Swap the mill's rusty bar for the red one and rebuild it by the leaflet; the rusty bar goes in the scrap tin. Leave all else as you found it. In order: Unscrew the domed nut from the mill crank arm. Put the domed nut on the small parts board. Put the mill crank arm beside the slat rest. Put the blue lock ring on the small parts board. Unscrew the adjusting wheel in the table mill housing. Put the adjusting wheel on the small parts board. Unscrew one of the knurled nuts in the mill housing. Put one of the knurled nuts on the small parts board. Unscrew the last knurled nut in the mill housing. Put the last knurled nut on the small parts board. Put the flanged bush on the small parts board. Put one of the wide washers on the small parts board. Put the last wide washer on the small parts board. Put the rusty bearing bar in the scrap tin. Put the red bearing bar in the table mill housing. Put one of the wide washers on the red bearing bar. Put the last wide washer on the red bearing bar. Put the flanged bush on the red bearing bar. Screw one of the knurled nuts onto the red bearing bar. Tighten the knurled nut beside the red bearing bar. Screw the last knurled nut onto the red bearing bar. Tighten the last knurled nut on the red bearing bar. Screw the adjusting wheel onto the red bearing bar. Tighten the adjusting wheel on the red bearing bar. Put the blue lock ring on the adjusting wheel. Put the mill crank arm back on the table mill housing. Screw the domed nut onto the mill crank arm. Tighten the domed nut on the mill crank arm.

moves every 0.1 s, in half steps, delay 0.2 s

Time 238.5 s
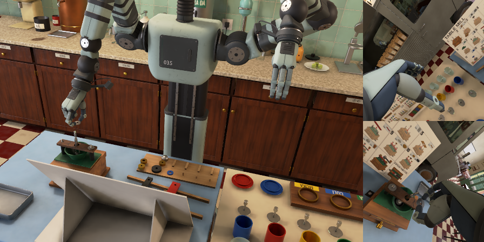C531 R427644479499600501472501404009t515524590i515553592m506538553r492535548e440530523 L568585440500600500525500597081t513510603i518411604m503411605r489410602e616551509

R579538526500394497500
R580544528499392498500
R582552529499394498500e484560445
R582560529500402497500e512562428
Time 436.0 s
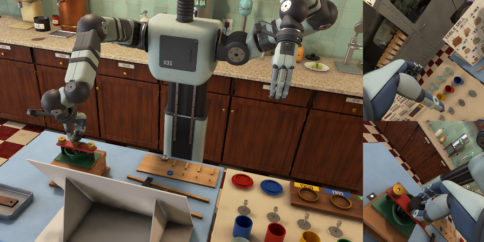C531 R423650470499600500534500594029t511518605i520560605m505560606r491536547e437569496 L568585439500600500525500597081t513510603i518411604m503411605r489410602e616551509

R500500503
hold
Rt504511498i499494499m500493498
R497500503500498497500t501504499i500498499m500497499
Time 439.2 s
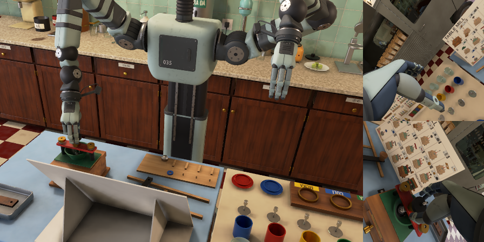C531 R423651470500600501519500402044t512511605i520568606m505568606r492534555e417540525 L567585440500600500525500597081t513510603i518411604m503411605r489410602e616551509

R498500501499390498500
R500498503500390500500
R501498504500390500500
R501500504500390500500
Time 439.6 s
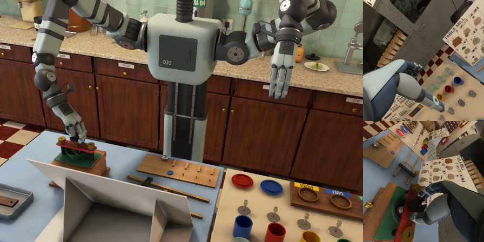C531 R422651470500600500585500448044t512511605i520568606m505568606r492534555e411548523 L567585440500600500525500597081t513510603i518411604m503411605r489410602e616551509

R500500503500390500500
R500500503502392499500
R498500504502392499500
R500498506500392500500
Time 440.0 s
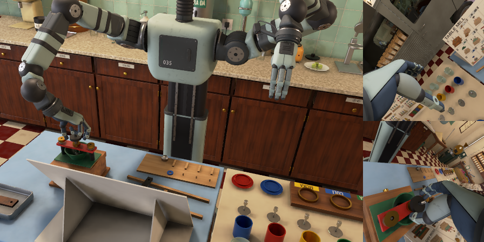C531 R422651470500600500596500529044t512511605i520568606m505568606r492534555e415558511 L567585440500600500525500597081t513510603i518411604m503411605r489410602e616551509

R500498506500392500500
R500498503500392500500
R500498503500416500500
R501498504500460500500
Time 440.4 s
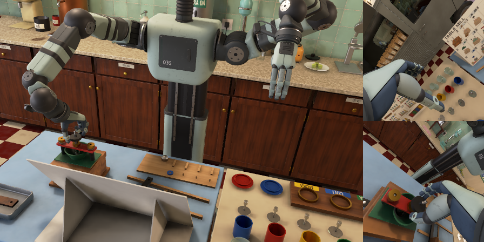C531 R422651470500600500544500590044t512511605i520568606m505568606r492534555e427566500 L567585440500600500525500597081t513510603i518411604m503411605r489410602e616551509

hold
hold
hold
hold
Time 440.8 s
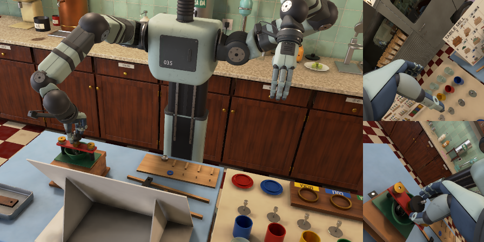C531 R423651470500600500517500599044t512511605i520568606m505568606r492534555e438568496 L568585440500600500525500597081t513510603i518411604m503411605r489410602e616551509

R501498502t500502500i500498500m500497500
Rt500505500i500495500m500494500
hold
Rt500505500i500495500m500494500
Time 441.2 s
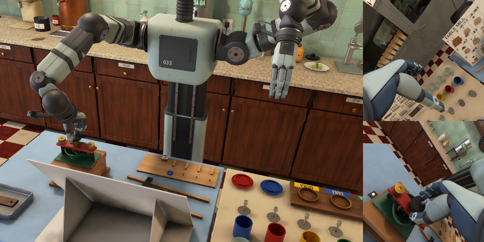C531 R422651470500600500517500598043t512512605i520567606m505567606r492534555e438568496 L567585440500600500525500597081t513510603i518411604m503411605r489410602e616551509

Rt500505500i500494500m500494500
R498500504i500494500m500496500
Rt500501500i500498500m500498499
Rt501507499i499497499m500496498
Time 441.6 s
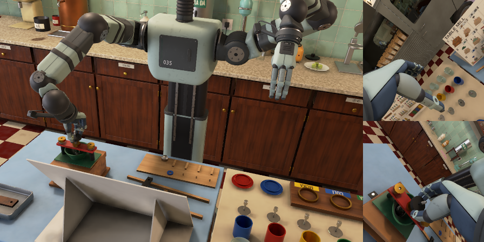C531 R422651470500600500518500598032t512517605i520562606m505561606r492534555e438568496 L567585440500600500525500597081t513510603i518411604m503411605r489410602e616551509

Rt501513497i499494498m500493497r500500498
Rt502517496i499492498m500491497
R500500503500508500500t501515496i499492498r500500497
R500500503500544500500t501516496i499491498m500490497
R500502503500582500500r500500498
R498500504500602500500r500500498
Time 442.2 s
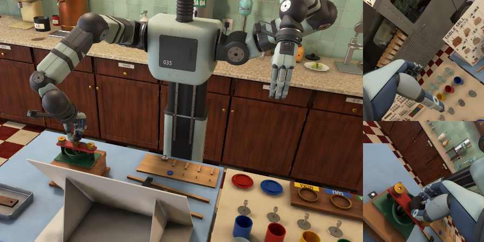C531 R422651470499600500520500598030t513518604i520561605m505561605r492534553e437568496 L567585440500600500525500597081t513510603i518411604m503411605r489410602e616551509

R501500504500606500500r500500498
R503500503500604500500
R503500503500604500500r500500498
R501500502498606501500e460458554
